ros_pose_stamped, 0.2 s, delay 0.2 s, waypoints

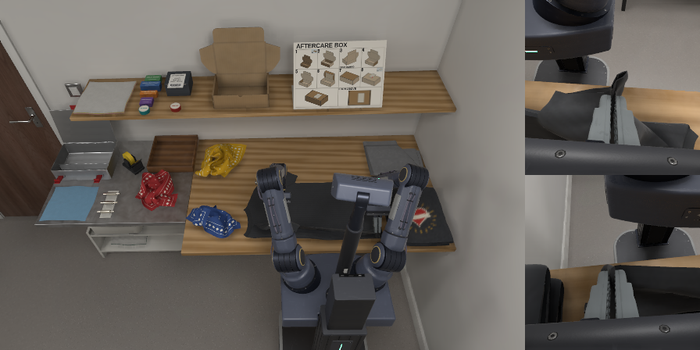R 292 -232 883, -72 1 -69, 1 100 0, 6. L 324 235 949, -72 1 -69, 1 100 0, 4. Base. Camera -720 259 2449, 66 3 -75, 1 -100 -3
right_pose: {position: {x: 0.2920, y: -0.2315, z: 0.8826}, orientation: {x: -0.007, y: -0.919, z: -0.002, w: 0.393}}
right_gripper: {position: 0.0056}
left_pose: {position: {x: 0.3238, y: 0.2352, z: 0.9486}, orientation: {x: -0.006, y: -0.920, z: -0.001, w: 0.391}}
left_gripper: {position: 0.0039}
base: {forward: 0.0000, left: 0.0000, turn_left: 0.000}

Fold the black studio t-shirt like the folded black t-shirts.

right_pose: {position: {x: 0.2859, y: -0.2312, z: 0.8828}, orientation: {x: -0.007, y: -0.910, z: -0.002, w: 0.414}}
right_gripper: {position: 0.0073}
left_pose: {position: {x: 0.3167, y: 0.2348, z: 0.9498}, orientation: {x: -0.006, y: -0.911, z: -0.001, w: 0.412}}
left_gripper: {position: 0.0004}
base: {forward: -0.0003, left: 0.0000, turn_left: 0.000}
